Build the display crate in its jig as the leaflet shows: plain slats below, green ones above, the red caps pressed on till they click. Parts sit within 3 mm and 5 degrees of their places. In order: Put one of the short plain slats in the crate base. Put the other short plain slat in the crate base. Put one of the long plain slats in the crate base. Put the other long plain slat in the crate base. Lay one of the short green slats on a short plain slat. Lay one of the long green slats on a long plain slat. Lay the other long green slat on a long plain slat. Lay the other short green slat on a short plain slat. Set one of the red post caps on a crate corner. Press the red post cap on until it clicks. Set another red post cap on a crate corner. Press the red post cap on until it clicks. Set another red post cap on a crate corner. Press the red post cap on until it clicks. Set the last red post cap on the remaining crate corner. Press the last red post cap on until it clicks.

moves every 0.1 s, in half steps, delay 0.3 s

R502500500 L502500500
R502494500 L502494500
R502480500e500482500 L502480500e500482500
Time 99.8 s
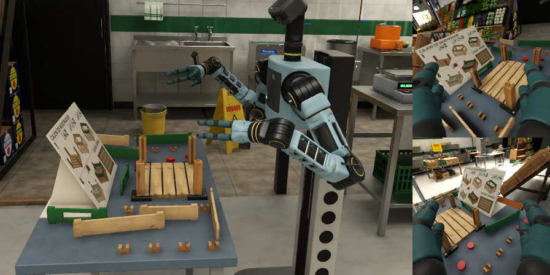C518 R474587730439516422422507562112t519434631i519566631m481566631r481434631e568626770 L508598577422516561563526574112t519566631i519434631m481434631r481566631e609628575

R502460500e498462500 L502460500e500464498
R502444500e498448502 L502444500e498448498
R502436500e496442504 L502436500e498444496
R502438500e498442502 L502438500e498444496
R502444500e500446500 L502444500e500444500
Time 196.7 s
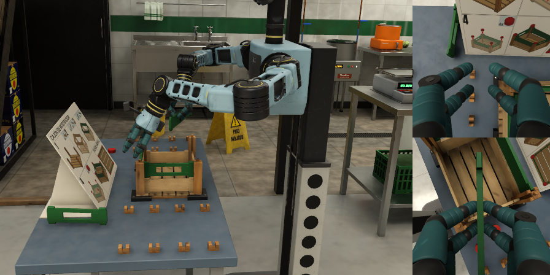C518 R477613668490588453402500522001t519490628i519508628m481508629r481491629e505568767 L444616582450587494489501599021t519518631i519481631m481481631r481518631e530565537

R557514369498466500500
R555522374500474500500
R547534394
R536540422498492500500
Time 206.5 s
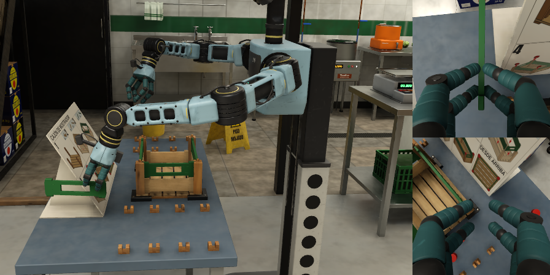C518 R434598682472587459417500556020t519482631i519518631m481518631r481482631e499562762 L421633553462593500500500600001t519509628i519492629m481492629r481509629e517570547

hold
hold
R502484500
R502466500
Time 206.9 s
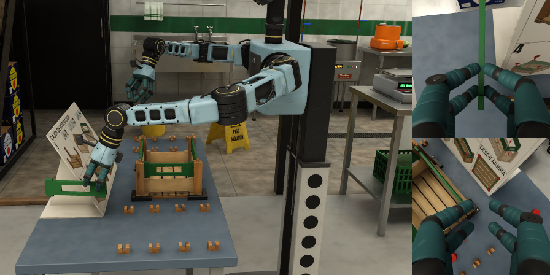C518 R434598682472587459417500556020t519482631i519518631m481518631r481482631e499562762 L421633554462593500500500600001t519509628i519492629m481492629r481509629e517570547

R502436502
R504414500
R504414500
R504430500
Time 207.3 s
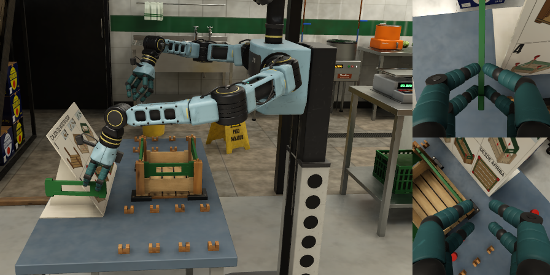C518 R434594682472587459417500556020t519482631i519518631m481518631r481482631e499561762 L421633553462593500500500600001t519509628i519492629m481492629r481509629e517570547

R502456502
hold
hold
hold
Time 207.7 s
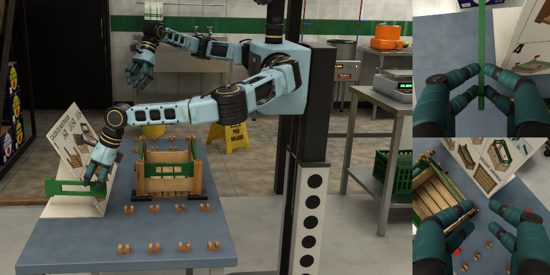C518 R434582682472587459417500556020t519482631i519518631m481518631r481482631e497557760 L421633553462593500500500600001t519509628i519492629m481492629r481509629e517570547

hold
B499500500
B491500500
B478500500
B469500500
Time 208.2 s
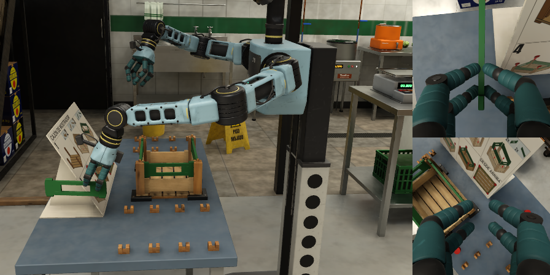C518 R434581682472587459417500556020t519482631i519518631m481518631r481482631e497557760 L421633553462593500500500600001t519509628i519492629m481492629r481509629e518570547

B471500500
B484500500
hold
hold
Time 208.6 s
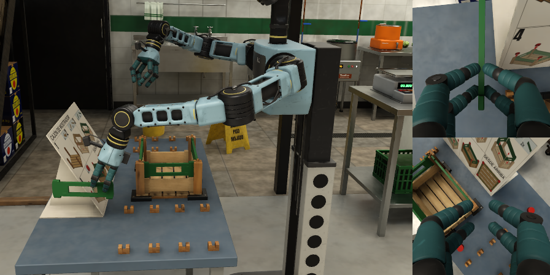C518 R444581683472587459417500556020t519482631i519518631m481518631r481482631e509557762 L431633554462593500500500600001t519509628i519492629m481492629r481509629e529570547

hold
hold
hold
hold
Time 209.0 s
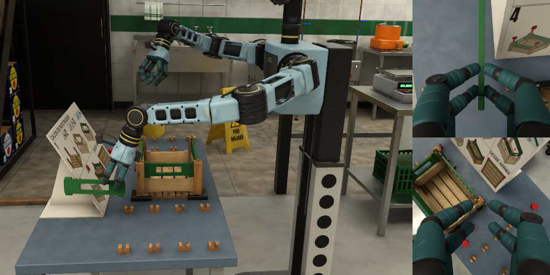C518 R445582683472587459417500556020t519482631i519518631m481518631r481482631e509557761 L432634555463593500500500600001t519509628i519492629m481492629r481509629e529570549

hold
hold
Lt500476486m500538469
hold
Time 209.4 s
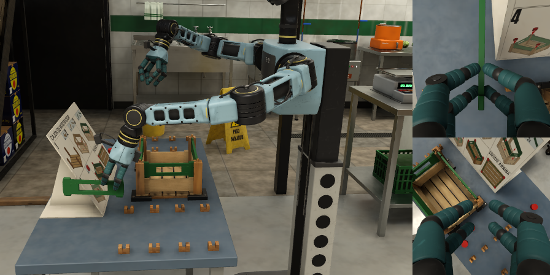C518 R447580683472587459417499556020t519482631i519518631m481518631r481482631e509557761 L434632555462592500500500600001t519509628i519492629m481492629r481509629e529570548

hold
hold
hold
L511492505
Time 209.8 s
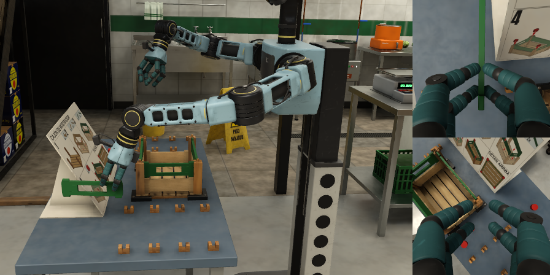C518 R446581683472587459417500556020t519482631i519518631m481518631r481482631e509557761 L432633555462593500500500600001t519509629i519492629m481492629r481509629e530570548

L525482511
L550462521
L574444532500498500500
L589432541
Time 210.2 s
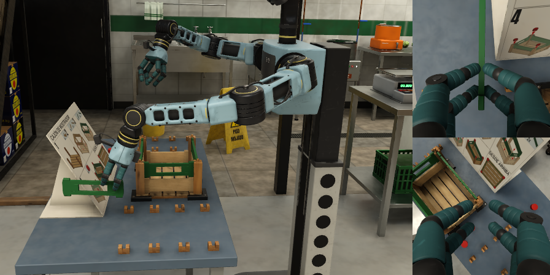C518 R446581683472587459417500556020t519482631i519518631m481518631r481482631e509557761 L433632555462593500500500600001t519509629i519492629m481492629r481509629e531570547

L598428548500498498500
L595432558500498498500
L590442569
L581456584500496498500
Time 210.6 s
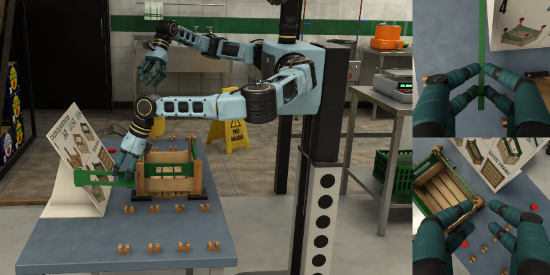C518 R446581683472587459417500556020t519482631i519518631m481518631r481482631e509557761 L444624560462592499499500600001t519509629i519492629m481492629r481509629e541566539

L573468597
L566482612
L559490622502498498500
L556496629502498498500
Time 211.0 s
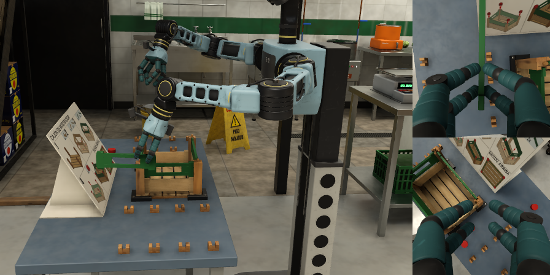C518 R446581683472587459417500556020t519482631i519518631m481518631r481482631e509557761 L458615572462592498498501600001t519509629i519492629m481492629r481509629e547563536

L554498631502498498500e445504530
L554500629e434506543
L554498629500498498500e429502548
L554498629
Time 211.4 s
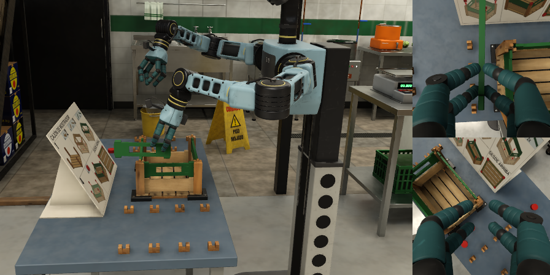C518 R446581683472587459417500556020t519482631i519518631m481518631r481482631e509557761 L467613591462593498496501600001t519509629i519492629m481492629r481509629e541564539

L554498629500498500500
L554498629500498500500
L554500627502496500500
L554500629
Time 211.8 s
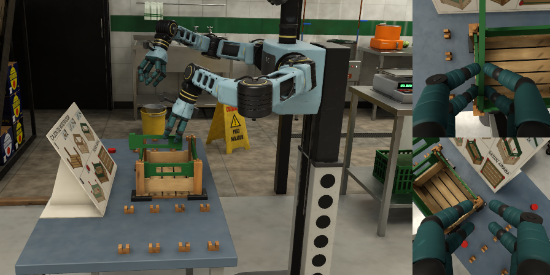C518 R446581683472587459417500556020t519482631i519518631m481518631r481482631e509557761 L475613613463593497495501600001t519509629i519492629m481492629r481509629e529565548

L552500627
L546500628500498500500
L535500625
L517502623500498500500
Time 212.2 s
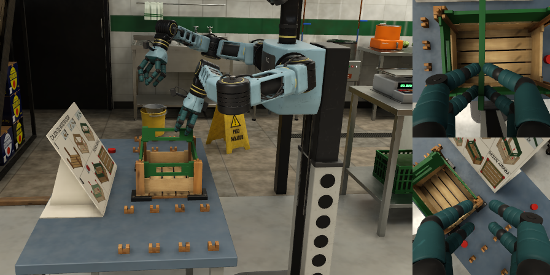C518 R446581683472587459417500556020t519482631i519518631m481518631r481482631e509557761 L483613634463593496493501600001t519509629i519492629m481492629r481509629e516567563

L496504617502498500500
L472508612502498500500
L453512606502498500500
L450520584
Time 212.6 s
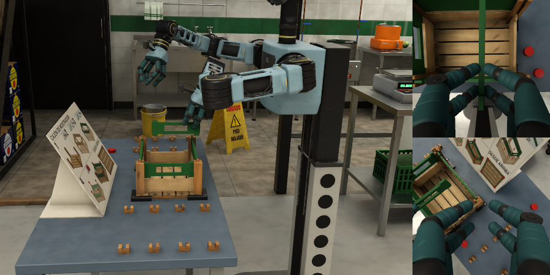C518 R446581683472587459417500556020t519482631i519518631m481518631r481482631e509557761 L487614654463593495492502600001t519509629i519492629m481492629r481509629e508567583

L458526561
L473522533
hold
hold
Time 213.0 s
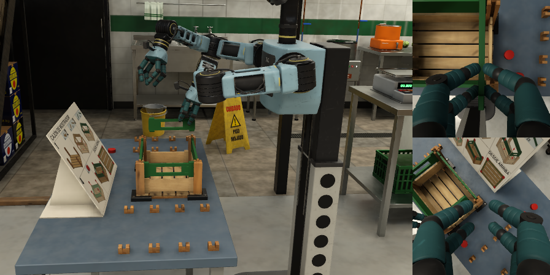C518 R446581684472587459417500556020t519482631i519518631m481518631r481482631e509557761 L480616671465593494490502599001t519509629i519492629m481492629r481509629e506568599

hold
hold
L502500498
hold
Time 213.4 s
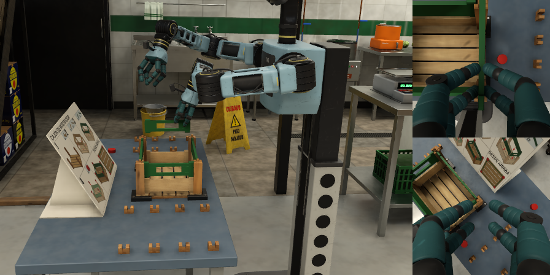C518 R446581683472587459417500556020t519482631i519518631m481518631r481482631e509557761 L477619674464593495490501600001t519509629i519492629m481492629r481509629e506568600

hold
L501500494
hold
hold
hold
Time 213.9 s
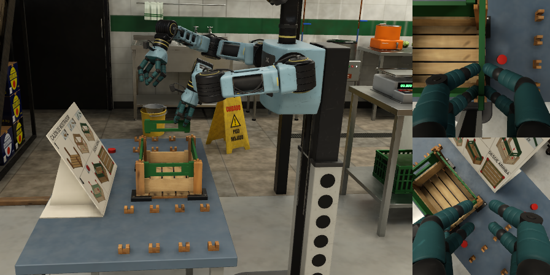C518 R446581683472587459417500556020t519482631i519518631m481518631r481482631e509557761 L477619674464593495490501600001t519509629i519492629m481492629r481509629e506568600

hold
L504506498
L504514498500498500500
L504524498
L502532498
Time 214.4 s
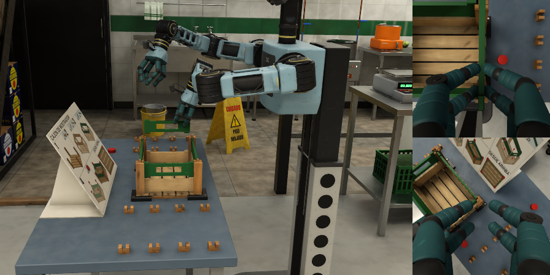C518 R446581683472587459417500556020t519482631i519518631m481518631r481482631e509557761 L477619673464593495490501600001t519509629i519492629m481492629r481509629e506569600

L502544498
L502556498
L504564498
L504566498
